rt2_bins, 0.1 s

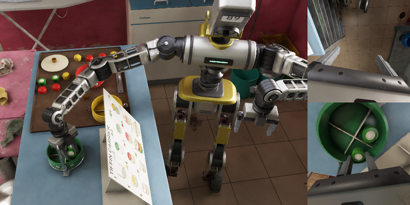R 442 -571 64, 13 23 -96, -88 48 0, 37. L 379 137 265, 0 0 -100, 0 100 0, 110. Base. Camera 1161 -170 1189, -68 -6 -73, -12 99 3

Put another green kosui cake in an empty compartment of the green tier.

0 128 128 122 128 128 128 171 128 128 128 128 128 128 0 128 128 128
